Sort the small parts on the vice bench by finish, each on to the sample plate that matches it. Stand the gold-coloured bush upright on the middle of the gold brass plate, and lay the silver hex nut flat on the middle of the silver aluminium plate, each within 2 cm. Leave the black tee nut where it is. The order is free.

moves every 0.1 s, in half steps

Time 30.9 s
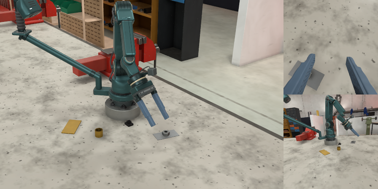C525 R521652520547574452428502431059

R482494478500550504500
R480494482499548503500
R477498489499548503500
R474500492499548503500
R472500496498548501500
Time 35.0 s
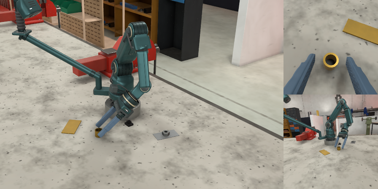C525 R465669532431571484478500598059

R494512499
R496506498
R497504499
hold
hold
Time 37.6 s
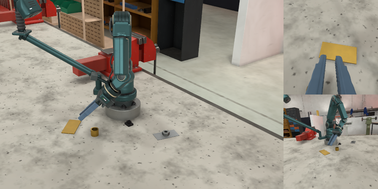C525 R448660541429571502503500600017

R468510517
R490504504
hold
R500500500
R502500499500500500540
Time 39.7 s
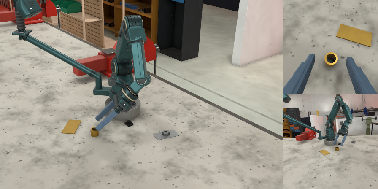C525 R464663533430571491487500599060

R490520499
R486530500
R486534500
R486532500
R488528500
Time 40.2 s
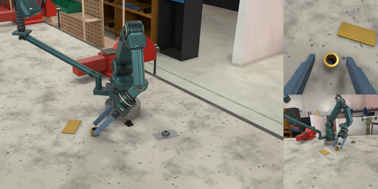C525 R461668533430571491487500599060

R490520499
R494512499
R497506499
R499504498
hold
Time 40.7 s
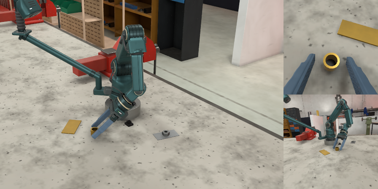C525 R460671533430571491487500599060

hold
R500500500
R500500500500498500460
R500500500500498500460
R500500500500500500460
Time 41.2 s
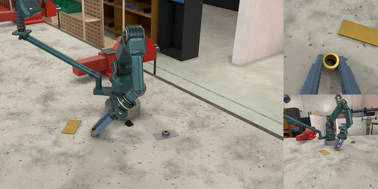C525 R460671533430571490486500599027

R500500500500500500473
hold
hold
R500488500
R497474502501502502500
R481456512499508503500
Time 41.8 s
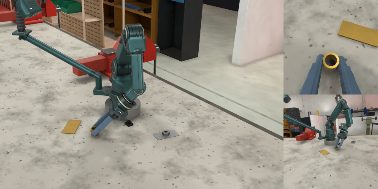C525 R460670533430571490486500599027

R463446523499516503500
R439446538498526501500
R420458549500534500500
R412482555500538500500
R414506555501536502500
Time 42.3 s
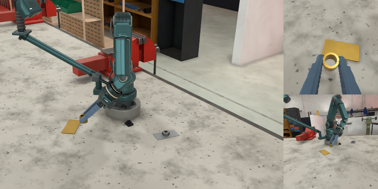C525 R447661541430571503505500600027

R432522542501528502500
R454528528501518502500
R477522512500510500500
hold
R498504501
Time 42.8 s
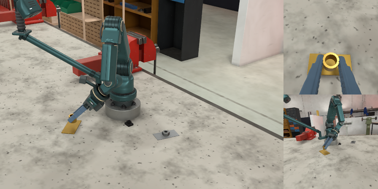C525 R438665547430571513518500598027

hold
hold
R497508502
R494518501
R492526503
R493526504
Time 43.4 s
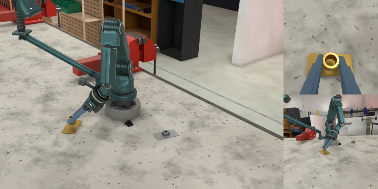C525 R437667547431571513519500598027

R495522503
R497514502
R497508499
R499504498500500500532
R500502500
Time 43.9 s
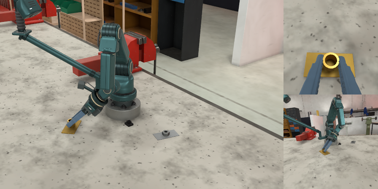C525 R436670547431571513519500598027

hold
hold
hold
hold
R504488500
R509472499500500500521
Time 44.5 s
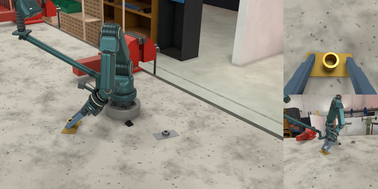C525 R436670547431571513519500598062

R517446497
R525424494
R531406493
R535400492
R533412496
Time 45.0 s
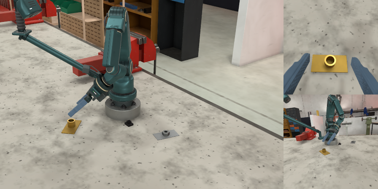C525 R442652546430571513519500598080

R527432498
R514460500
hold
hold
hold
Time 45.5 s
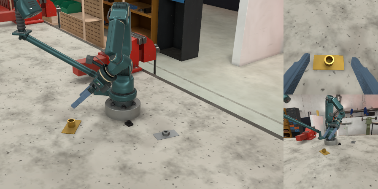C525 R445646546431571513518500598080

hold
hold
hold
hold
hold
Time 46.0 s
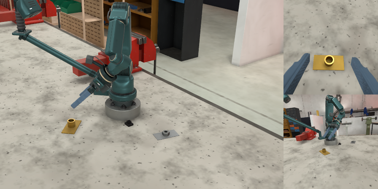C525 R445646546431571513519500598080

hold
hold
hold
hold
hold
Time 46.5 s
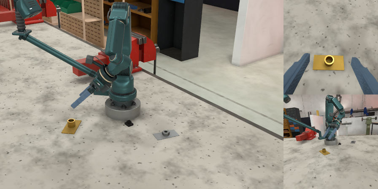C525 R445646546431571513519500598080

done
